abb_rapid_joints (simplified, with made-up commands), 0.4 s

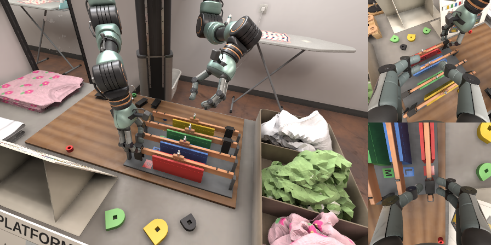R joints 26 -6 59 6 -76 32, 586 -137 929, 14 20 -97, 86 -51 2, 26, tips 0 -22 145, 12 21 147, -12 21 146. L joints 15 -6 92 33 -82 32, 577 60 1079, 35 -62 -71, -87 -49 0, 37, tips 0 27 146, 12 -26 146, -12 -26 146. Torso joints 937. Base. Camera 1036 -118 1397, -73 21 -64, 23 97 6
T_ROB_R: MoveAbsJ [26.2,-6.2,59.0,5.5,-76.5,31.7], v10, fine, tool0;
T_ROB_R: g_MoveTo 25.6;
T_ROB_R: Set_thumb [0.0,-21.9,145.1];
T_ROB_R: Set_index [11.5,21.0,146.6];
T_ROB_R: Set_middle [-11.5,20.8,146.3];
T_ROB_L: MoveAbsJ [14.8,-5.6,91.5,32.9,-82.1,32.5], v10, fine, tool0;
T_ROB_L: g_MoveTo 36.7;
T_ROB_L: Set_thumb [0.0,27.4,145.6];
T_ROB_L: Set_index [11.5,-26.5,146.1];
T_ROB_L: Set_middle [-11.5,-26.4,146.2];
Set_torso [936.9];
Set_base [0.0,0.0,0.0];

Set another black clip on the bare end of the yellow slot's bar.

T_ROB_R: MoveAbsJ [25.3,-6.6,66.1,5.0,-82.7,32.4], v100, fine, tool0;
T_ROB_R: g_MoveTo 26.0;
T_ROB_R: Set_thumb [0.0,-22.2,145.1];
T_ROB_R: Set_index [11.5,21.4,146.6];
T_ROB_R: Set_middle [-11.5,21.3,146.3];
T_ROB_L: g_MoveTo 36.6;
T_ROB_L: Set_thumb [0.0,27.3,145.6];
T_ROB_L: Set_index [11.5,-26.6,146.0];
T_ROB_L: Set_middle [-11.5,-26.5,146.1];
